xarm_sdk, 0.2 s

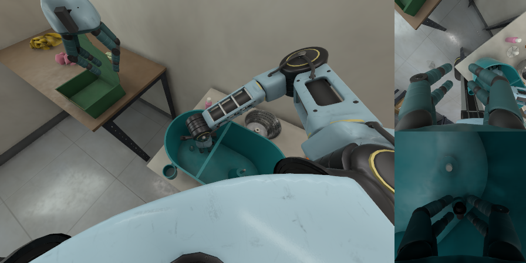R 343 -130 39, 12 -21 -97, 96 -22 17, 24, tips 19 -20 131, 19 20 131, -19 20 132, -19 -20 132. L 489 119 394, 0 0 -100, 0 -100 0, 28, tips 19 22 131, 19 -22 131, -19 -22 131, -19 22 131. Base. Camera 116 -19 611, 45 -14 -88, -29 -96 0
right.set_servo_cartesian([342.9, -129.8, 39.0, 170.0, 10.1, 75.2])
right.set_gripper_position(181)
right.move_thumb(18.6, -20.0, 131.0)
right.move_index(18.6, 19.9, 131.3)
right.move_middle(-18.6, 20.1, 131.6)
right.move_ring(-18.6, -20.0, 131.6)
left.set_servo_cartesian([489.2, 118.6, 393.9, -180.0, 0.1, 0.0])
left.set_gripper_position(212)
left.move_thumb(18.6, 21.9, 131.3)
left.move_index(18.6, -22.1, 131.2)
left.move_middle(-18.6, -22.1, 131.1)
left.move_ring(-18.6, 22.3, 131.4)
base.move(0.0, 0.0, 0.0)

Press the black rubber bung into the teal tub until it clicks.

right.set_servo_cartesian([343.9, -131.7, 28.5, 170.0, 9.6, 75.7])
right.set_gripper_position(182)
right.move_middle(-18.6, 20.2, 131.5)
right.move_ring(-18.6, -20.1, 131.5)
left.set_servo_cartesian([489.2, 118.8, 393.9, -180.0, 0.0, 0.0])
left.move_thumb(18.6, 22.2, 131.4)
left.move_index(18.6, -21.6, 131.5)
left.move_middle(-18.6, -21.6, 131.5)
left.move_ring(-18.6, 22.4, 131.5)
